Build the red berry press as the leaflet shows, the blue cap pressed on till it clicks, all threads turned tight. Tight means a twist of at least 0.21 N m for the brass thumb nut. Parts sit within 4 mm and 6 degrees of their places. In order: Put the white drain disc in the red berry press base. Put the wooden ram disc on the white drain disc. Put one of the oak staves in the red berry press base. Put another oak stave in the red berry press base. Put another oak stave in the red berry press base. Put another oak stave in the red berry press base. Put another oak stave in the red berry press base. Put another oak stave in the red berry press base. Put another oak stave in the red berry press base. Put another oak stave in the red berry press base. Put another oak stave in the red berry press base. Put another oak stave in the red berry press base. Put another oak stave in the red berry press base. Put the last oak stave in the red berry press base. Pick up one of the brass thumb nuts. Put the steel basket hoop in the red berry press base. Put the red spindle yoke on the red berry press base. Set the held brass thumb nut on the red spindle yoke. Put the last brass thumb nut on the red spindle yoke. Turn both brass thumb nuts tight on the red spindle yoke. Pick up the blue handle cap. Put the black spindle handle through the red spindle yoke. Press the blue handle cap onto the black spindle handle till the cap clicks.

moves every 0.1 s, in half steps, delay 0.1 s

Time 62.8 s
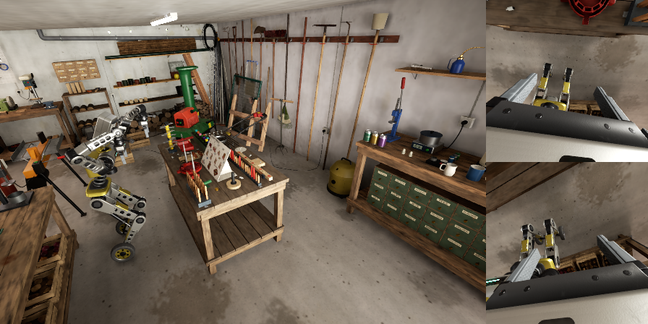C529 R277695625500600499532499405110e224662582 L293679705500600500532500405110e237658735

hold
R500496500 L500496500
R500488500e500488500 L500488500e500488500
R500478500e500476500 L500478500e499474503
R500468500e500466500 L500466500e499464503
R500458500e500460500 L500458500e501462497
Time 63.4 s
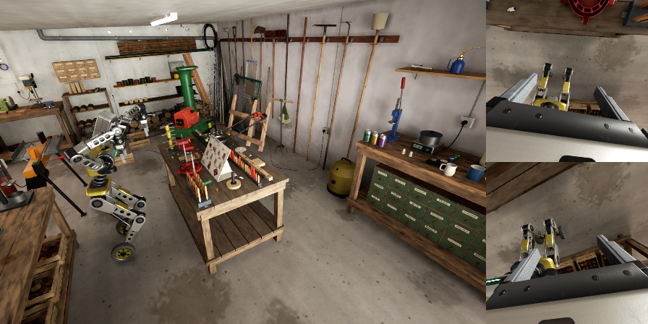C529 R277691625500600499532499405110e223658582 L293674705500600500532500405110e237654735

R500448500e501454504 L500450500e499458484
R500450500e501456504 L500450500e496456482
R500456500e500458500 L500454500e497456492
R500458500e500458500 L500458500e501458502
R500458500e500458500 L500460500e501458502
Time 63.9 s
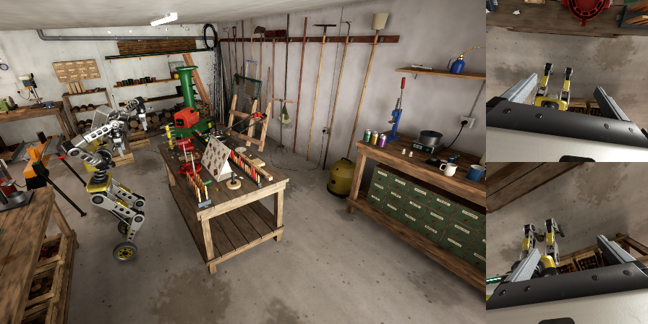C529 R277679625500600499532499405110e224648582 L293662705500600500532500405110e237645733

R500458500e500458500 L500458500e499458498
R500460500e500458500 L500460500e501458502
R500460500e500458500 L500458500e500458500
R500458500e500458500 L502458499e499458498
R500456500e500458500 L502456499e500458500
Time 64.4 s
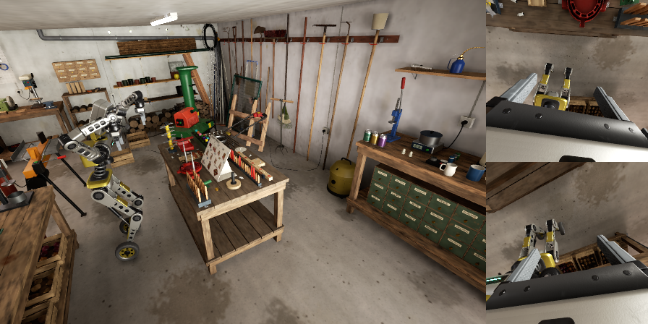C529 R277668625500600499532499405110e224637582 L293651705500600500532500405110e237634733

R500458500e500458500 L500458500e501458504
R500458500e500458500 L500458500e498456501
R500456500e500458500 L500456500e499456498
R500458500e500456500 L500456500e501458502
R500458500e500456500 L500458500e501458502
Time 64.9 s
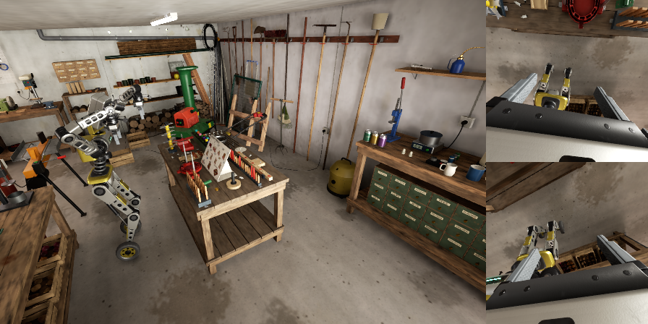C529 R277655625500600499532499405110e224623582 L293638705501600500532500405110e237620733

R500460500e500458500 L500460500e501458504
R500462500e499460498 L500462500e505462513
R500472500e501464496 L500472500e503460520
R500482500e499476496 L500482500e500472513
hold
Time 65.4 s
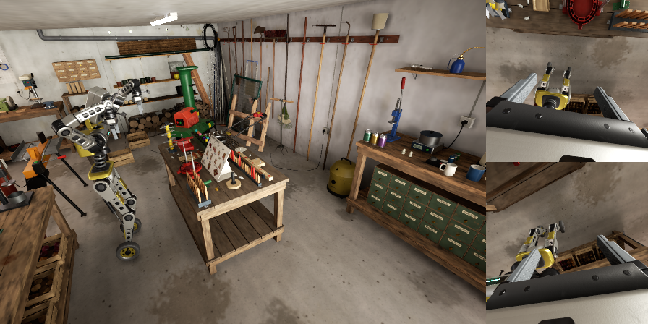C529 R277646625500600499532499405110e224613582 L293630705500600500532500405110e237609736

hold
hold
hold
hold
L500500500 B500500498
B501500494
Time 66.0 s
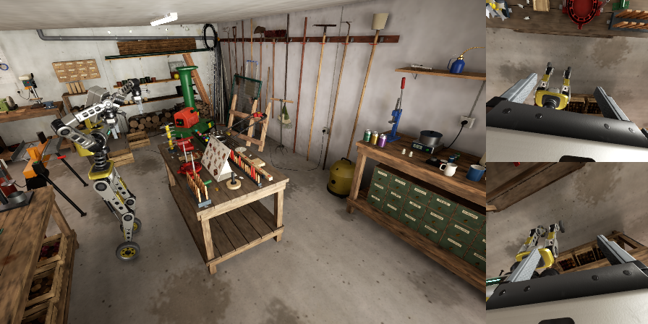C529 R277646625500600499532499405110e223613582 L293630705500600500532500405110e237609736

B503500488
B505500482
B506500476
B507500470
R499500498 B508500465
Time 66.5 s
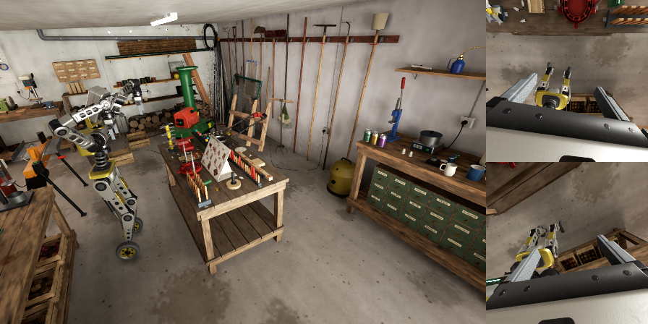C529 R275646620500600499525499403110e218613581 L297630698500600500525500403110e243609733

B509499460
L501500497 B510499454
B511499449
B512500445
B513500441
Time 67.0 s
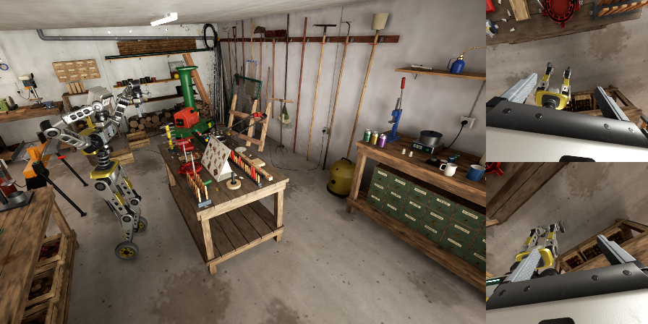C529 R269646609500600499509499400110e208613579 L303630683500600500510500401110e254610727

B514499436
B516499432
R499500498 B516499428
B517499425
R498500501 B517499423
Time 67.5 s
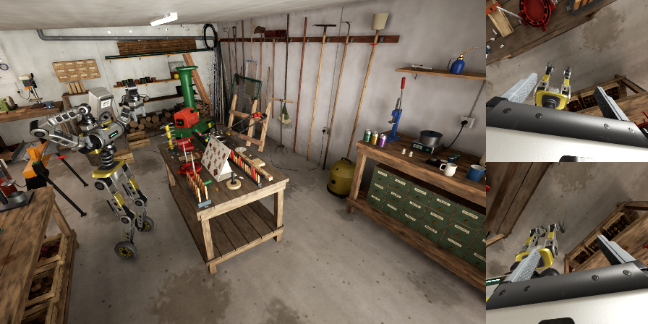C529 R254646593499600499482499402110e186613582 L307630655500600500482500402110e274610709

B518499420
B519498418
B519498416
B519498415
B519499414
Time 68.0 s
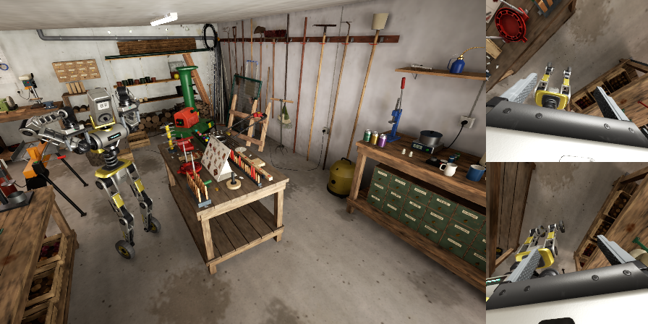C529 R234646581499600500453499412110e165613590 L303630624500600500453500412110e287610685

B520499413
B520499413
B519498413
B519498414
B519498415
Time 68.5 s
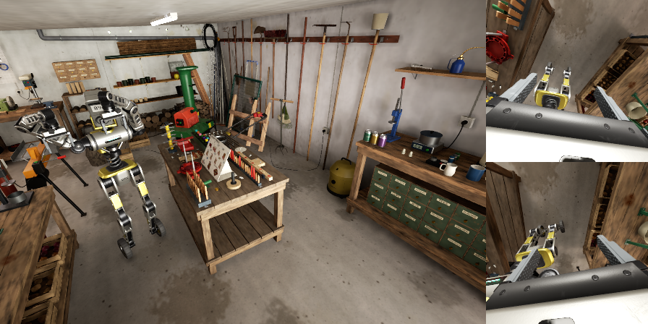C529 R209646576499600500427499432110e148613606 L289630594500600500427500431110e293610657

B519499416
B518499418
B518499420
B518499423
B517499426
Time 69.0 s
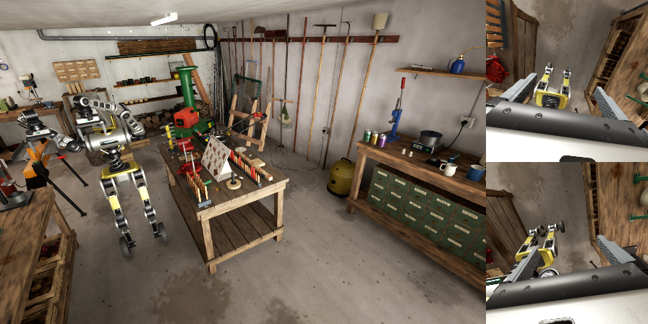C529 R188646577499600500411499454110e138613622 L270630573500600500411500454110e292610635

B516499429
B515499432
B514499436
B513499441
B513499445
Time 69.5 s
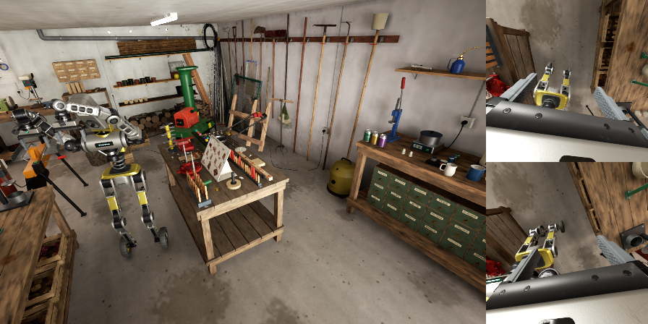C529 R168646585499600500402499480110e132613643 L245630558500600500402500480110e283610610

B512499450
B510500455
B509500460
B508500465
R502500499 B506500471
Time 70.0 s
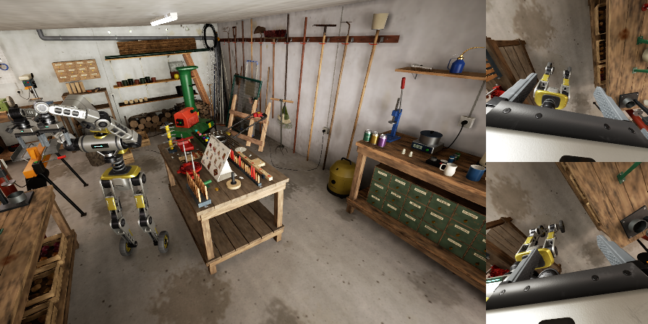C529 R158646591499600500400499495110e131613653 L231630553500600500400500495110e276610599

B505500477
L503498501 B504500482
R502498499 B503500488
L502500499 B501500494
R500500500
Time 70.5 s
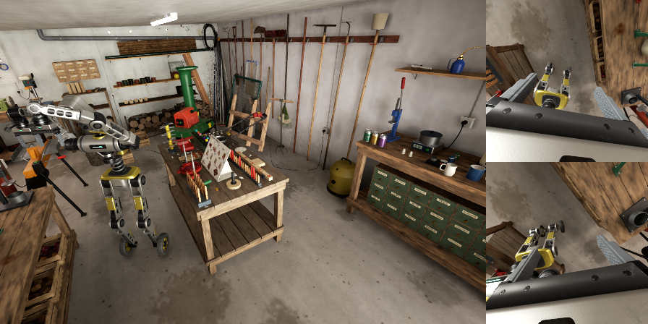C529 R154646594499600501400499503110e132613659 L224630552500600500400500502110e272610594

hold
hold
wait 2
B502500502
B506500506
B511500511
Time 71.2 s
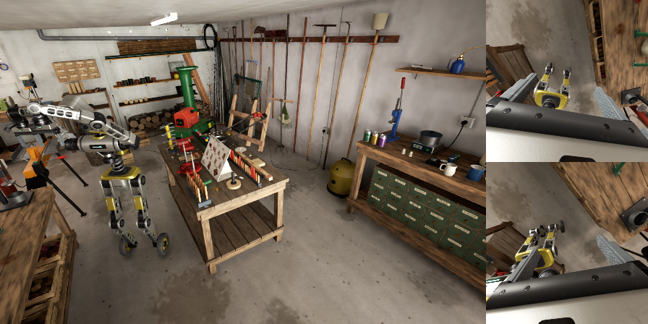C529 R154646594499600500400499502110e132613659 L224630552500600500400500502110e272609594

B516500515
B520500519
B524501523
B528501527
R501500497 B532501531
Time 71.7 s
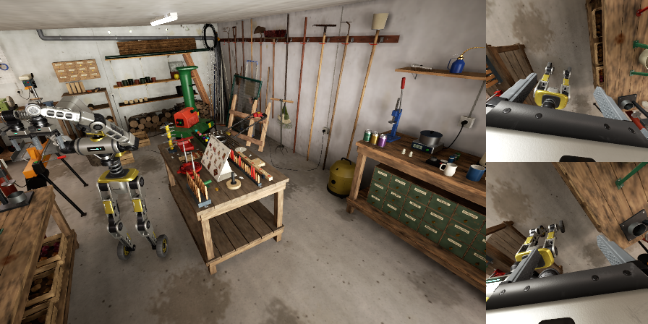C529 R159646576499600500400499494110e132613638 L233630539500600500400500494110e277609585

B536501535
R501500497 B540501539
L502500499 B544502542
B547502545
B550502549
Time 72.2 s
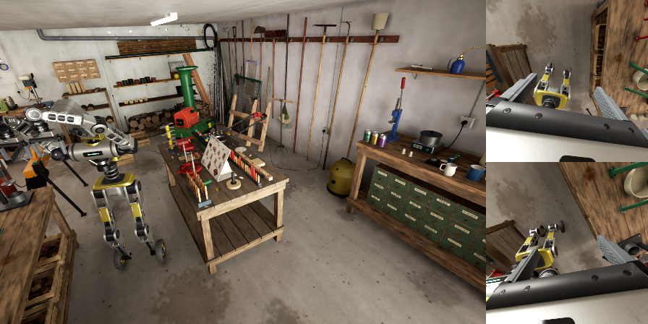C529 R173646543499600500402499480110e136613601 L251630517500600500402500479110e287609569

L502500499 B554502552
B557503555
B560504558
B562504561
B564504563
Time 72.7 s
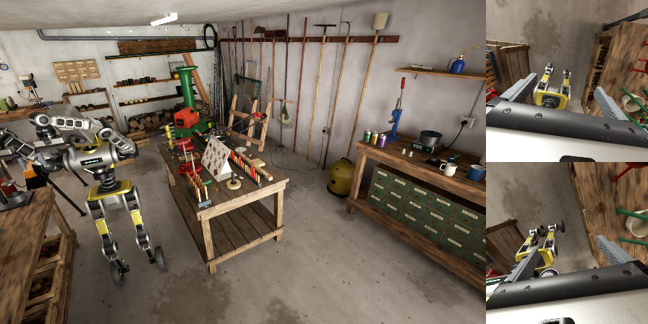C529 R200646501499600500409499460110e152613550 L281630492500600500409500459110e306609551

B567504565
B569504567
B571504568
B572504570
B574505572
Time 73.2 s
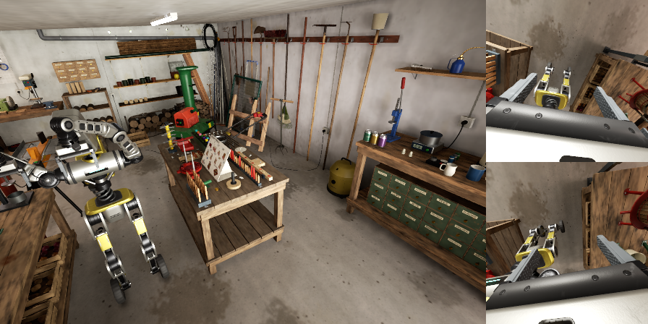C529 R237646463499600500420499440110e176613506 L318630473500600500420500440110e327609537

B575505573
B575505573
B576505574
R501500502 L501500502 B576506574
B577506574
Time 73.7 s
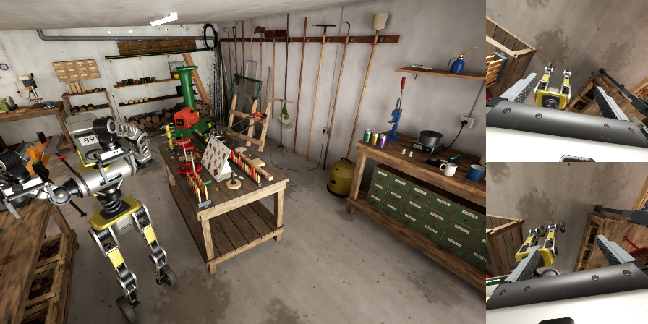C529 R293646430499600500439499421110e222613455 L368630461500600499440500420110e359609525

B576505574
B576505574
B575505573
B575505572
B573505572
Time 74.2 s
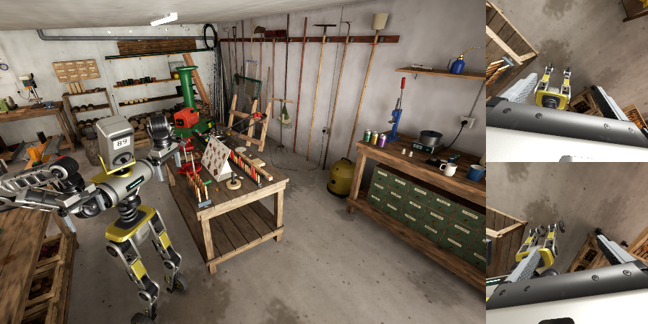C529 R363646412499600500466499406110e294613412 L425630465500600500466500406110e401609524

B572505570
B570504568
B568504566
B566504565
B564504562
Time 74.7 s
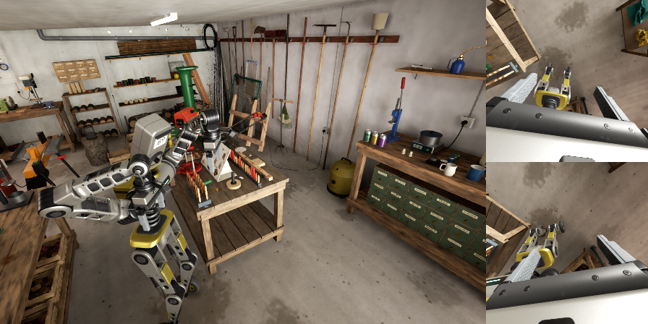C529 R423646414499600499490499400110e356613397 L470630481500600500491500400110e432609532

B562503560
L498500501 B559503557
B556503554
B552502551
B549502548
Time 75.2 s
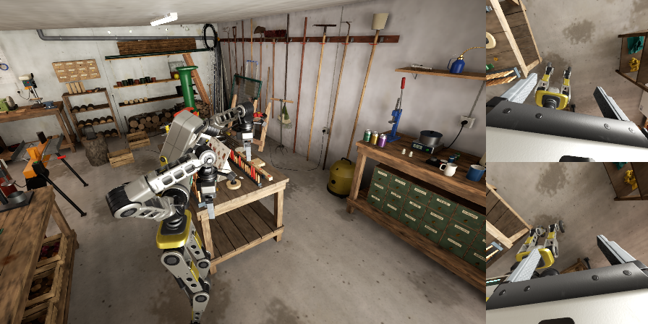C529 R471646428499600499511499401110e410613396 L504630503500600500512500401110e455609544

B546502545
B543502541
B539501538
R497500499 B535501534
B531501530
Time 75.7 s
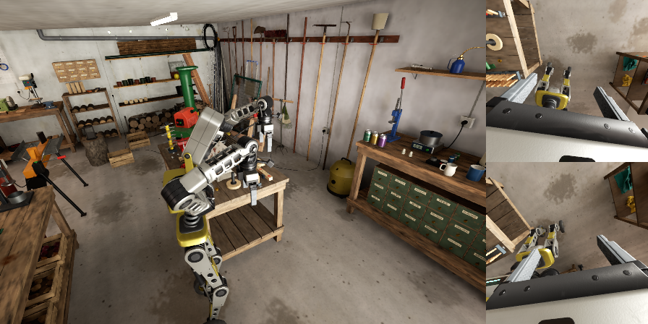C529 R501646442499600499525499403110e441613401 L523630521500600500526500403110e468609554

B527501526
B522500522
L499500498 B518500518
R497498497 B514500513
B510500509
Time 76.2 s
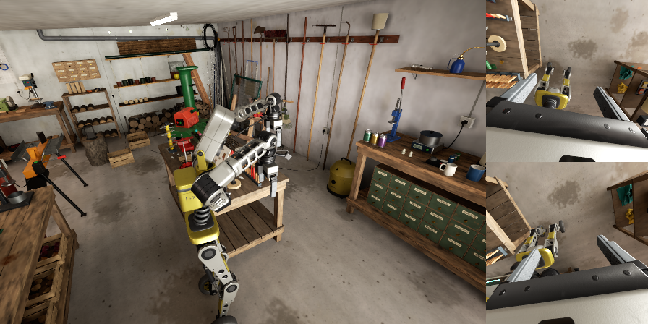C529 R519646452500600499534499406110e466613408 L533630533500600500534500406110e477609563

B505500505
hold
hold
hold
hold
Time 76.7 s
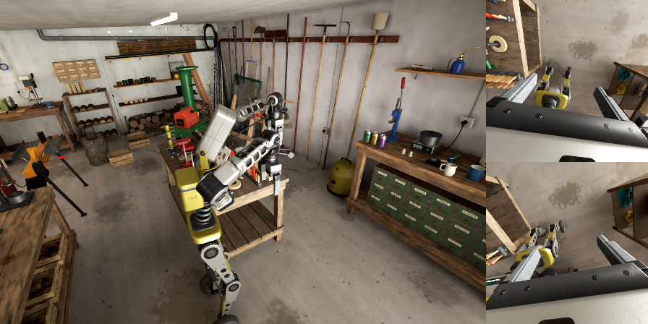C529 R520646453500600499534499406110e468613409 L534630534500600500535500406110e478609563

hold
hold
hold
B501500500
B505500500
B512500501
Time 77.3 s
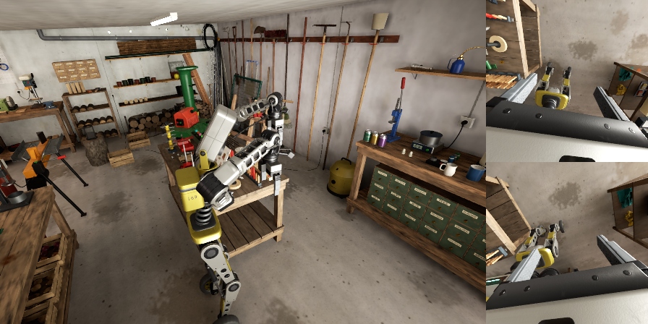C529 R520646454500600499534499406110e469613409 L535630534501600500535500406110e478609564

B519500502
B525500502
B532500502
B538500502
B543500503
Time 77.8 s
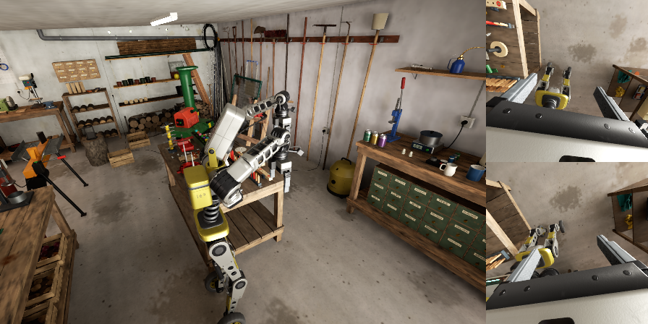C529 R534646459500600499535499406110e483613414 L548630540501600500536500407110e492609569

B548500504
B553500504
B558500504
B562501504
B565501505
